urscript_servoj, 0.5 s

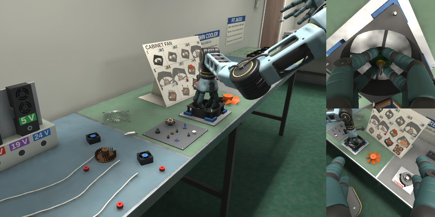R joints 49 75 -24 135 97 -62 89, 432 -147 387, 50 63 -60, 82 -56 9, 112, tips 19 -66 131, 19 66 131, -19 66 131, -19 -66 131. L joints 35 37 -39 85 -131 95 -81, 501 271 29, -1 1 -100, -31 -95 0, 5, tips 20 10 131, 19 -12 131, -19 -13 132, -19 12 132. Torso joints 781. Base. Camera -218 1015 462, 74 -54 -39, -59 -81 0
servoj([0.8567, 1.3130, -0.4187, 2.3611, 1.6964, -1.0821, 1.5561]) # right
rq_move(0) # right
set_thumb([0.019, -0.066, 0.131]) # right
set_index([0.019, 0.066, 0.131]) # right
set_middle([-0.019, 0.066, 0.131]) # right
set_ring([-0.019, -0.066, 0.131]) # right
servoj([0.6144, 0.6539, -0.6852, 1.4883, -2.2936, 1.6551, -1.4205]) # left
rq_move(243) # left
set_thumb([0.020, 0.010, 0.131]) # left
set_index([0.019, -0.012, 0.131]) # left
set_middle([-0.019, -0.013, 0.132]) # left
set_ring([-0.019, 0.012, 0.132]) # left
set_torso([0.781])
set_base([0.000, 0.000, 0.0000])

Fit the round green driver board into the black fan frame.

servoj([0.8573, 1.3123, -0.4189, 2.3605, 1.6965, -1.0829, 1.5561]) # right
servoj([0.6130, 0.6542, -0.6855, 1.4885, -2.2943, 1.6533, -1.4201]) # left
rq_move(193) # left
set_thumb([0.018, 0.021, 0.131]) # left
set_index([0.019, -0.022, 0.131]) # left
set_middle([-0.019, -0.021, 0.131]) # left
set_ring([-0.019, 0.022, 0.131]) # left
